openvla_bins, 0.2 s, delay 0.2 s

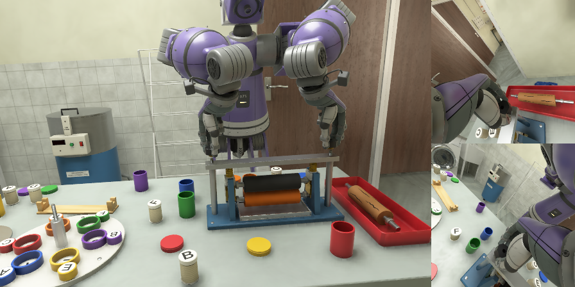R -10 13 687, 5 96 27, -31 -24 92, 26, tips 14 26 124, 24 66 125, 6 68 125, -10 43 56. L 281 -5 698, 6 96 27, -73 23 -65, 25, tips 14 -27 124, 24 -67 125, 6 -67 125, -10 -43 55. Base. Camera 1190, -5 -96 -28

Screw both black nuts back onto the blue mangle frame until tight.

128 129 128 128 128 128 29 128 128 128 128 128 128 128 128 128 128 128 128 129 129 128 128 128 128 29 128 128 128 128 128 128 128 128 128 128 128 128 128 128 128
